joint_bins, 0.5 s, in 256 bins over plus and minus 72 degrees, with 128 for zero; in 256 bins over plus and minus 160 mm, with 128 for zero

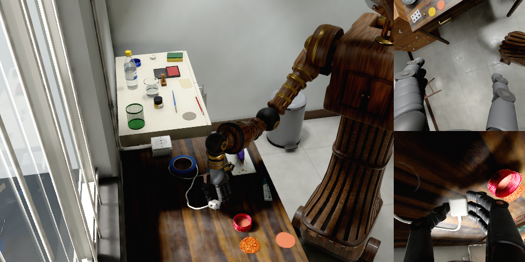R joints 45 12 63 -160 94 93, 733 -315 800, 26 16 -95, 10 98 20, 30, tips 0 -26 145, 23 22 147, 0 22 147, -23 22 146. L joints 35 91 126 -73 93 -122, 421 377 1141, 36 -18 -91, -89 -34 -28, 126, tips 0 76 145, 23 -74 147, 0 -74 147, -23 -74 147. Torso joints 654. Camera 1632 258 1953, -64 -46 -61, -57 82 -2

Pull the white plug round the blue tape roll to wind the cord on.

148 120 90 127 106 131 31 128 128 128 128 128 128 128 128 128 128 128 128 126 131 128 130 125 127 255 128 128 128 128 128 128 128 128 128 128 128 128 128
